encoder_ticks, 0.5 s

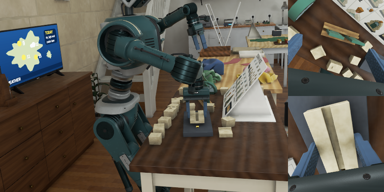R joints 74 27 -101 119 -111 81 -3, 319 -57 48, 0 0 -100, -99 -13 0, 60. L joints 99 98 -73 136 100 -95 65, 305 358 290, 26 -4 -96, 41 -90 15, 110. Torso joints 414. Base. Camera 487 -1450 522, -27 93 -26, 96 26 -7
2890,2357,902,3397,781,2975,2011,60,3170,3166,1216,3600,3188,969,2784,110,414,0,0,2048

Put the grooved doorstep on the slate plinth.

2879,2355,893,3387,767,2965,2008,51,3169,3166,1216,3600,3188,969,2784,110,414,0,0,2048
